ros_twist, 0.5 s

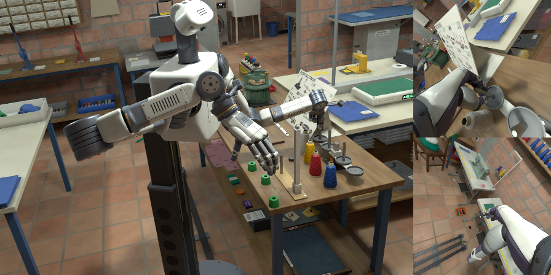R 359 -420 475, 0 0 -100, 96 -29 0, 96, tips 15 -12 123, 21 106 124, 4 106 125, -13 107 122, -28 104 102. L 484 553 116, 0 0 -100, 7 -100 0, 3, tips 15 -37 123, 24 -58 126, 6 -53 124, -10 -40 63, -21 -39 57. Base. Camera 549 -1262 976, -31 84 -44, 95 30 -10

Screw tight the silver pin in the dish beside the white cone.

right_twist: {linear: {x: 0.000, y: 0.000, z: 0.000}, angular: {x: 0.00, y: 0.00, z: 0.00}}
right_gripper: {position: 0.096}
right_thumb: {thumb_x: 0.000, thumb_y: 0.000, thumb_z: 0.000}
right_index: {index_x: 0.000, index_y: 0.000, index_z: 0.000}
right_middle: {middle_x: 0.000, middle_y: 0.000, middle_z: 0.000}
right_ring: {ring_x: 0.000, ring_y: 0.000, ring_z: 0.000}
right_little: {little_x: 0.000, little_y: 0.000, little_z: 0.000}
left_twist: {linear: {x: -0.001, y: -0.002, z: -0.001}, angular: {x: 0.00, y: 0.01, z: -1.93}}
left_gripper: {position: 0.000}
left_thumb: {thumb_x: 0.000, thumb_y: -0.007, thumb_z: -0.003}
left_index: {index_x: 0.000, index_y: 0.003, index_z: -0.001}
left_middle: {middle_x: 0.000, middle_y: 0.003, middle_z: -0.001}
left_ring: {ring_x: 0.000, ring_y: -0.001, ring_z: -0.008}
left_little: {little_x: -0.001, little_y: -0.001, little_z: -0.005}
cmd_vel: {linear: {x: 0.000, y: 0.000}, angular: {z: 0.000}}
